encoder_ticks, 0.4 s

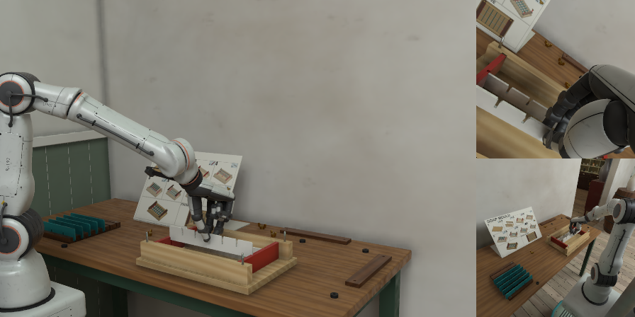R joints 54 0 120 36 51 -96, 460 -316 106, 8 1 -100, 100 -5 8, 0, tips 22 57 176, 34 75 178, 8 77 177, -14 61 80, -31 60 72. Torso joints 400. Base. Camera -674 -1200 558, 81 56 -16, 56 -83 -2
2658,2046,3410,2454,2625,958,0,22,57,176,34,75,178,8,77,177,-14,61,80,-31,60,72,400,0,0,2048

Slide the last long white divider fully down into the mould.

2656,2056,3421,2477,2607,942,0,28,88,163,30,59,171,8,62,170,-15,61,79,-30,59,73,400,0,0,2048
